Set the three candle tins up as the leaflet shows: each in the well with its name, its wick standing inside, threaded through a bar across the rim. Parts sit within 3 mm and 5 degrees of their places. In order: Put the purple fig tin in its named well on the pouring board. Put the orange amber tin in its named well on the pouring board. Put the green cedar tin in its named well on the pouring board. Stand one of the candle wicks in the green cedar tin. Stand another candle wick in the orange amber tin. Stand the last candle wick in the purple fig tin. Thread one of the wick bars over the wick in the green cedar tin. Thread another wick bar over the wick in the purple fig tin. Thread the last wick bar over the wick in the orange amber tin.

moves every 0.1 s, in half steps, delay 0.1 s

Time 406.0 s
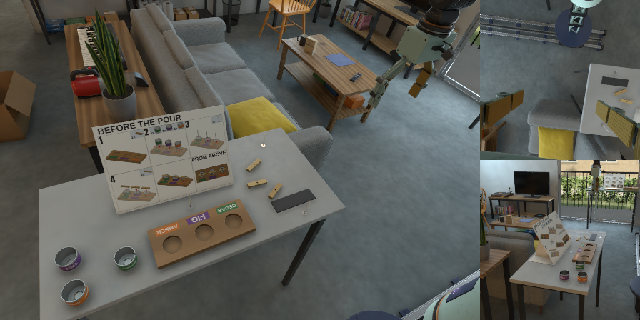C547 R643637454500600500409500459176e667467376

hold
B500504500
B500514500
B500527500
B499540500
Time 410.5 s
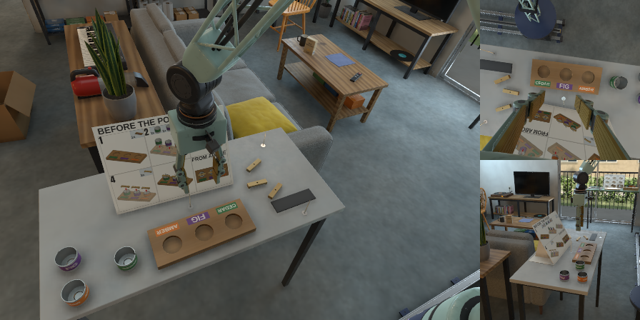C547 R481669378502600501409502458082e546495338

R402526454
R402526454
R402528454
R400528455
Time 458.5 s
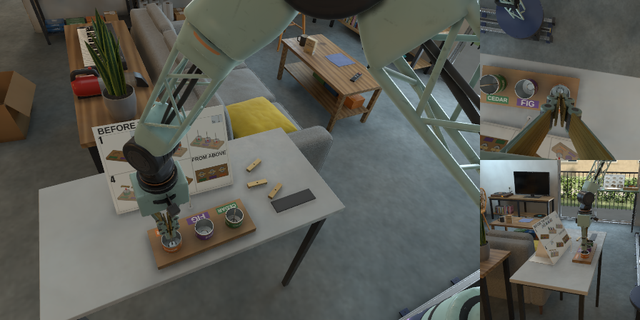C547 R466695354501600500410500456002e525512329

hold
hold
hold
R500500500500500500514
hold
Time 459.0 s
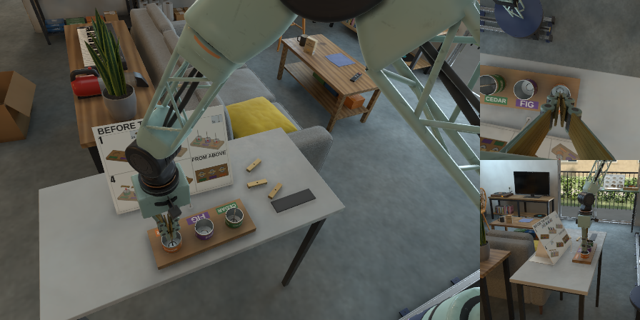C547 R466696354500600500410500456002e525513329

hold
hold
R500498500
R500490500
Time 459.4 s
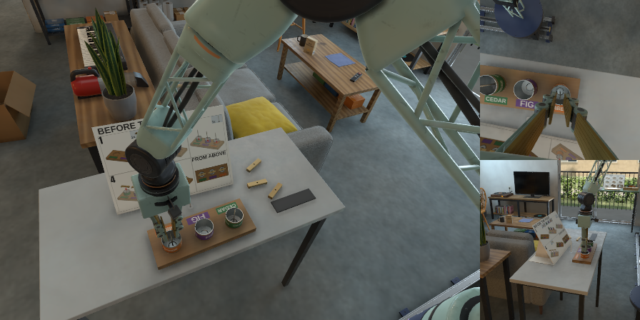C547 R466696354500600500410500456020e525512329

R501476502
R501456506
R504444516500500500508
R511450542
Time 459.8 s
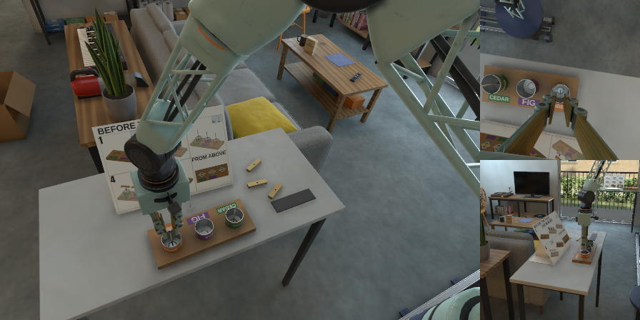C547 R466691355500600500410500456020e527509328

R517464570
R521484591
R521496600
R523508601
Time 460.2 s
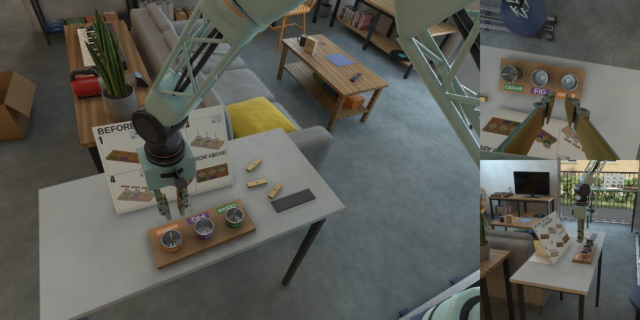C547 R470683370500600500410499456028e535506338

R520514598
R520520585
R515524567
R510528540
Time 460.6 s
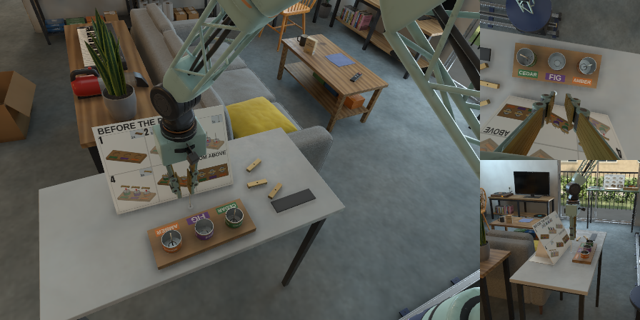C547 R474686387500600498410499456028e537510347

R503526514
R500516500
hold
R502500499
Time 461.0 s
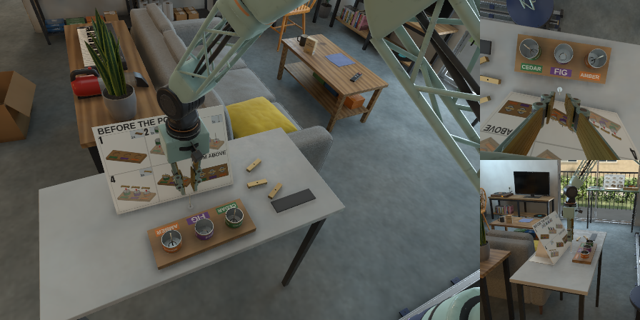C547 R475691393500600499410500456028e536514352

hold
hold
hold
R500508500
R502518499
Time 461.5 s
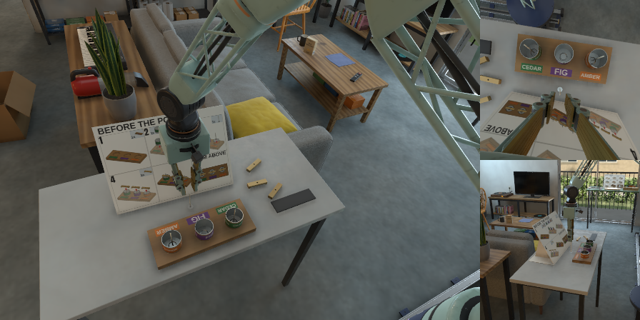C547 R475691393500600500410500456028e536514351

R502530499
R503538501
R501534502
R500524500
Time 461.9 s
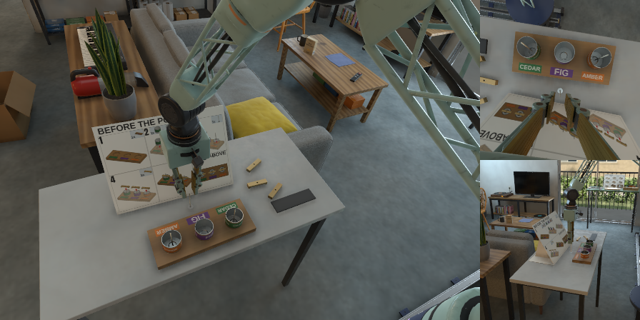C547 R475696392500600500410500456028e534517353

R499510498
R500506500
R500504500
hold
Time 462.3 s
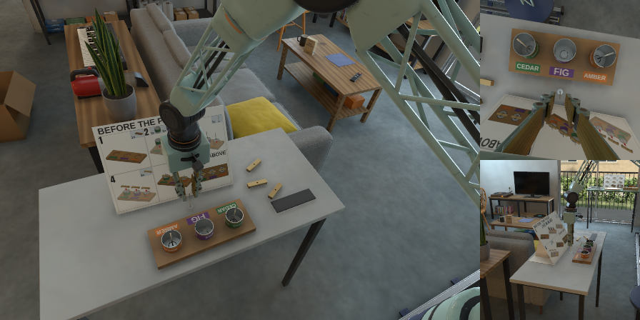C547 R475700393500600500410500456028e533520353

R500500500500500500472
hold
hold
hold
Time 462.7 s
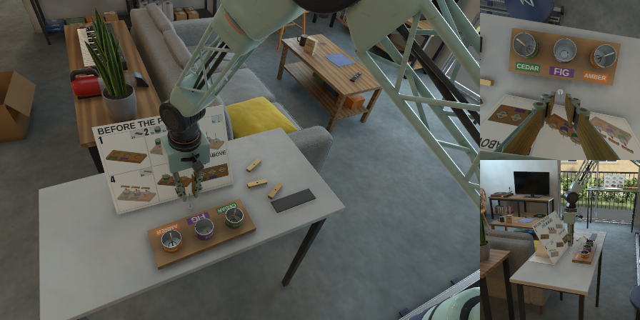C547 R475700393500600500410500456022e533520353

hold
hold
hold
hold
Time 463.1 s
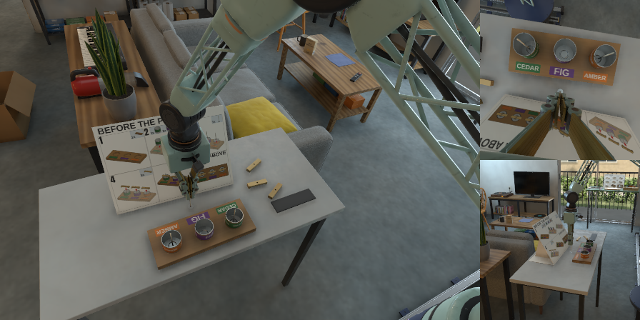C547 R475700393500600500410500456002e533520353

R500494500
R500480500
R503458494
R510432484
R519420463
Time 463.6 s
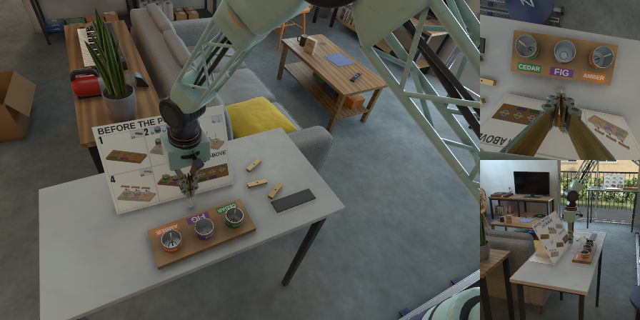C547 R475696392500600500410500456002e534516352

R535426437
R544446416
R548462407
R546480415
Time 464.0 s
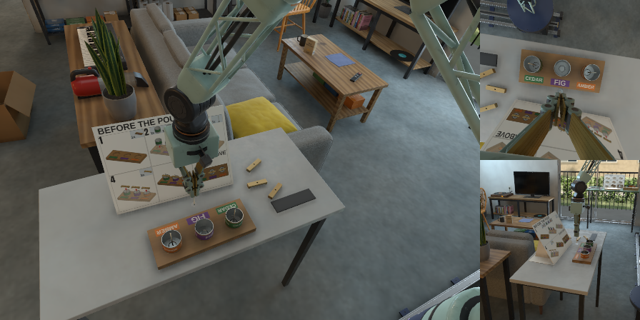C547 R483680378498600502410499456002e544498339

R536500431
R524518456
R510528481
R503526496
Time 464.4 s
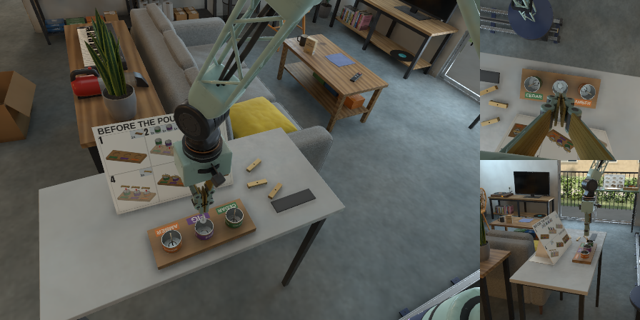C547 R489679366499600501410500456002e544494334

hold
R500504500
hold
hold
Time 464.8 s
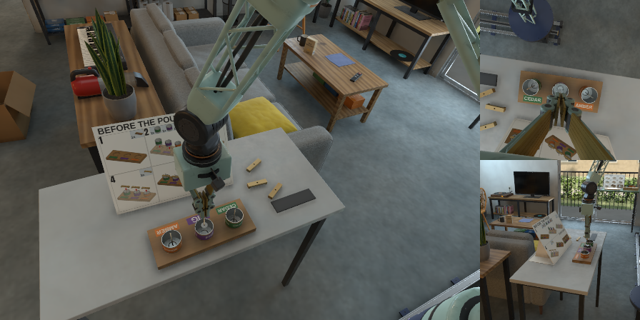C547 R490683365500600500410500456002e543497335

R500514500
R500530500
R498552501
R500560500
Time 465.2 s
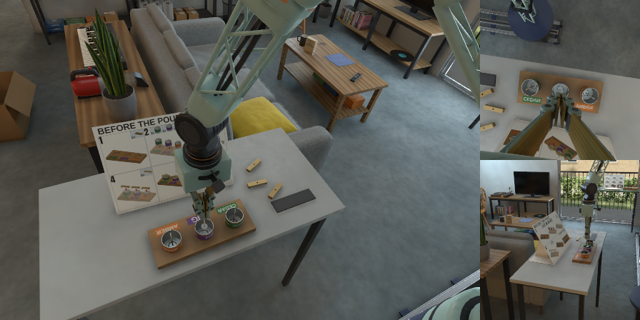C547 R490687365500600500410500456002e539501337

R498550501
R500532500
R500512500
R500504500
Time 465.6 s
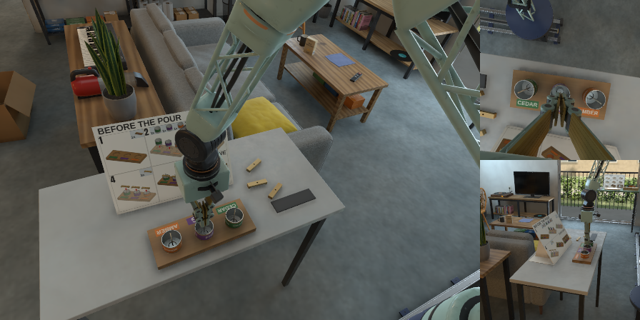C547 R490696365500600500410500456002e536506339

hold
hold
R502500499500500500514
hold
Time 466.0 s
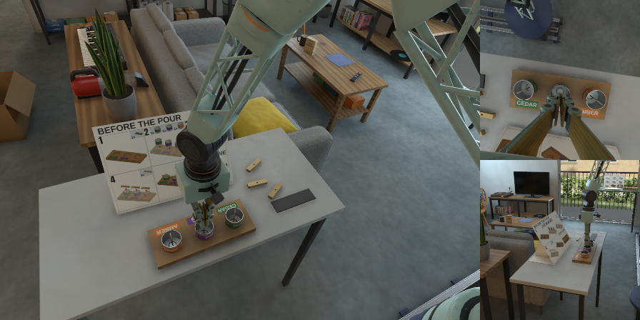C547 R489696366500600500410500456002e536506339

R500500500
hold
hold
hold
